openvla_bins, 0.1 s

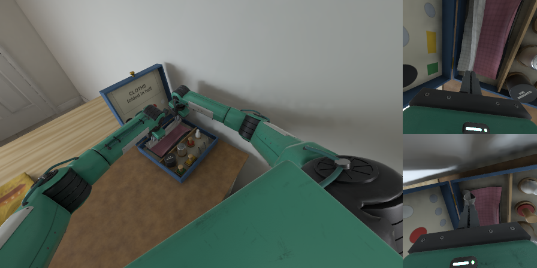R -142 -92 920, -22 46 86, 76 63 -14, 2. L -250 23 820, -25 48 84, 75 64 -15, 2. Base. Head -31 49. Camera 1520, 0 -66 -75

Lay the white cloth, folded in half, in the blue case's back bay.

131 132 129 126 129 127 8 131 132 130 125 129 127 0 128 128 128 128 128
